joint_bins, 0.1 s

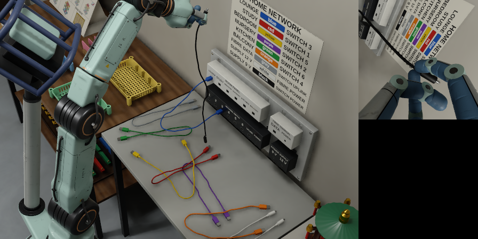R joints -17 -7 44 -14 78 9, 475 59 671, 80 3 -60, 60 3 80, 14, tips 0 29 102, 9 -2 142, -6 -3 139. Torso joints 114. Base. Camera -269 -919 1465, 40 59 -70, 83 -56 1

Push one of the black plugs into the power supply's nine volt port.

128 128 128 128 128 128 29 128 128 128 128 128 128 128 128 128 128 128 128 128
